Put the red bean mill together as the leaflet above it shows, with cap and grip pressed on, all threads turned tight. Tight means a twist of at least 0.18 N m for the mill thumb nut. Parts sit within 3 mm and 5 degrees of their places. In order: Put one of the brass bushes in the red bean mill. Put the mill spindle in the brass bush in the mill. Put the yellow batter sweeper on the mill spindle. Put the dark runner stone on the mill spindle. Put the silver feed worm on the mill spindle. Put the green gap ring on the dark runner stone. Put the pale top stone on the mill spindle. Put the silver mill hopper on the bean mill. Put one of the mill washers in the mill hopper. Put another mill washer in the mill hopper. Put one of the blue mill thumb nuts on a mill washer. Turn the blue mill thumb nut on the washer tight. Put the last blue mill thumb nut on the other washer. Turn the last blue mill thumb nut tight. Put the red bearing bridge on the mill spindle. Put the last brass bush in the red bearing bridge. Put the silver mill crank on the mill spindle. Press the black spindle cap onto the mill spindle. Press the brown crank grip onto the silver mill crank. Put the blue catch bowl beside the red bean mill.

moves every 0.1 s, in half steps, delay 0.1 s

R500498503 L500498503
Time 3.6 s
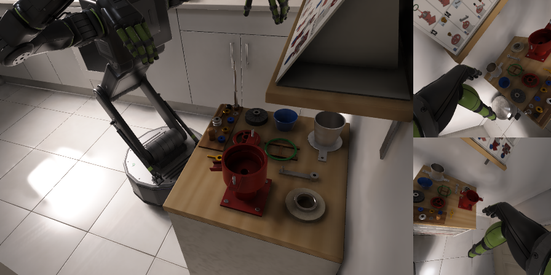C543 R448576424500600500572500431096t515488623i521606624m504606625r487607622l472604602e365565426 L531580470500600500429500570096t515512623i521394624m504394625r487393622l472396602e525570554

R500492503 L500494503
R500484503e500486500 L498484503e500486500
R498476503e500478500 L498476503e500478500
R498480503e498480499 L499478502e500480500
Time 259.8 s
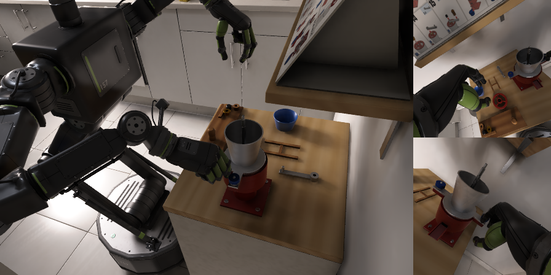C543 R493629363529596502594472479025t515517624i515571624m507544574r490540566l479539559e394593320 L508590430493599484407499536035t515479624i524428625m506428625r490460566l479461559e492554524

R524500480i500505501
R512498467i500507501
R494498461i499508501
R478498459i498506501
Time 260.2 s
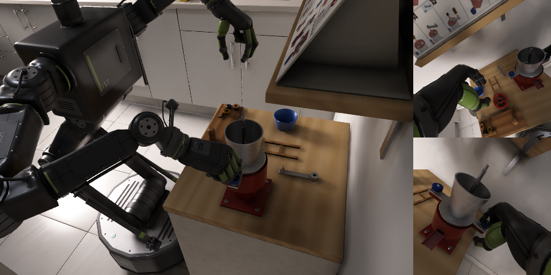C543 R498630361528596503594473481027t515517624i518576626m507544574r490540566l479539559e398593321 L509591431493598484407499536035t515479624i524428625m506428625r490460566l479461559e492554524

R464498474
R460498498i498494499
R467498521i499491499
R481498536i501489499
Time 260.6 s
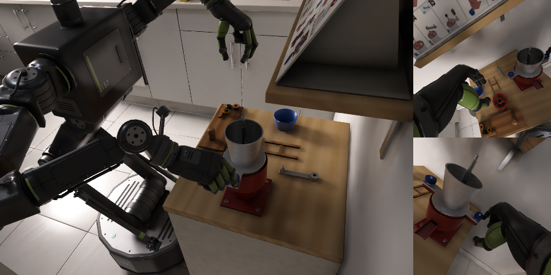C543 R492630356529596502594472479031t515517624i513583625m507544574r490540566l479539559e390592320 L508591430493599484407499536035t515479624i524428625m506428625r490460566l479461559e493554524

R501496540i502491500
R519498546i502492500
R532500528
R533500502i500502500
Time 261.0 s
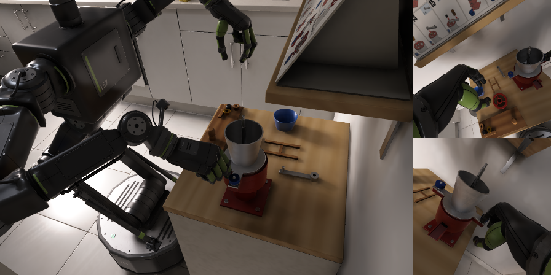C543 R493630363529596502594472479025t515517624i515570625m507544574r490540566l479539559e394593320 L508590431493599484407499536035t515479624i524428625m506428625r490460566l479461559e492554524

R524498480i500505501
R512498467i500507501
R494498461i499508501
R478498459i498508500
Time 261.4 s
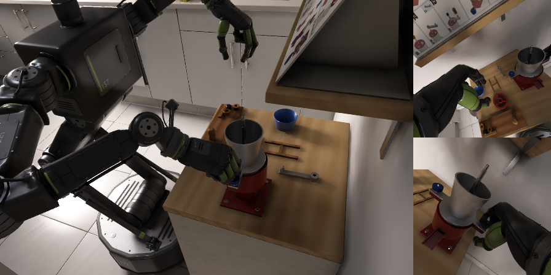C543 R498630361528596503594473481026t515517624i518572626m507544574r490540566l479539559e397593321 L509591431493598484407499536035t515479624i524428625m506428625r490460566l479461559e492554524

R465498467i497504499
R459498485i497496499
R464496508i497488500e478492496
R472494524i497480500e496496499
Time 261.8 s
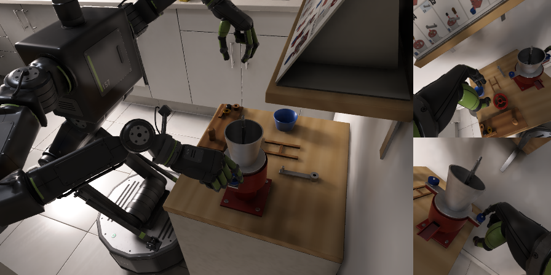C543 R493630357528596502594473481038t515517624i517596625m507544574r490540566l479539559e391593320 L509591430493598484407499536035t515479624i524428625m506428625r490460566l479461559e492554524

R488494533i498472500e518498503
R503498537i500466500
R520506524i504468498
R531508512i504466497
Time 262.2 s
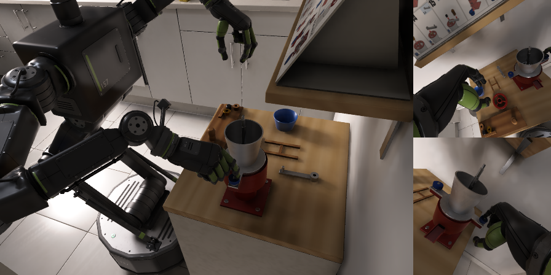C543 R494628361530595501593471479035t515517624i512590625m507544574r490540566l479539559e394592320 L508590430493599484407499536035t515479624i524428625m506428625r490460566l479461559e493553524

R529512494i504469496
R524514480i504475496
R512516484
Ri502490498
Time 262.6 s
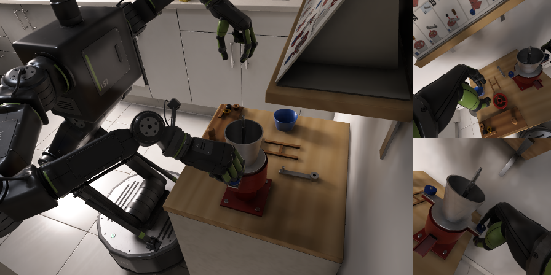C543 R500627359531595502593470480021t515517624i516563623m507544574r490540566l479539559e398592321 L508591431493598484407499536035t515479624i524428625m506428625r490460566l479461559e493554524

R495520496i500496500
Ri500500501
Ri499503501
Ri499505502
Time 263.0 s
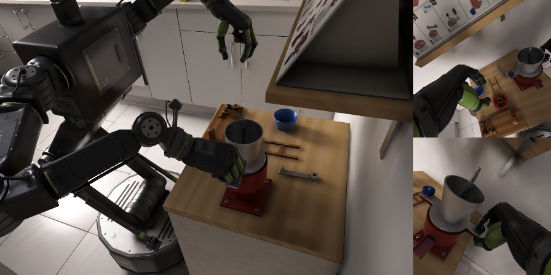C543 R501627359531595502593470480021t515517624i516562623m507544574r490540566l479539559e399592321 L508591431493598484407499536035t515479624i524428625m506428625r490460566l479461559e493554524

Ri499508502
Ri499510503
Ri499512503
R497518500i498514503
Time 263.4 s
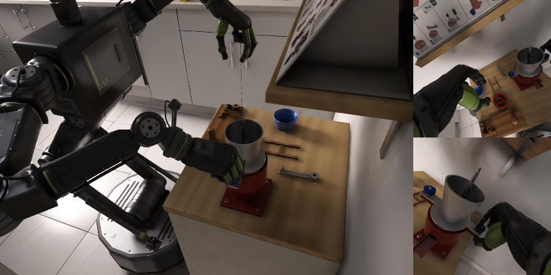C543 R500627359531595502593470480022t515517624i516564623m507544574r490540566l479539559e398592321 L508590431493598484407499536035t515479624i524428625m506428625r490460566l479461559e493554524

R496512512i498516503
R499502519i498517503
R503486512i499512501
R501468498i500499499
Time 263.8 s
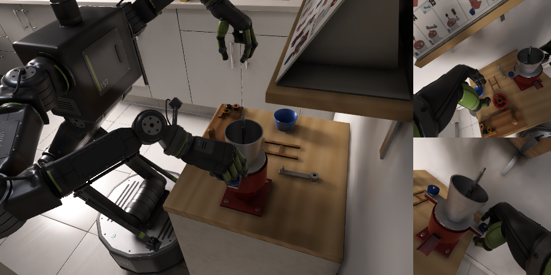C543 R500628361529596502594472480030t515517624i514581627m507544574r490540566l479539559e400592321 L509591430493599484407499536035t515479624i524428625m506428625r490460566l479461559e493554524

R499480487i501495499
R499500482i501494499
R499516487
R498522496
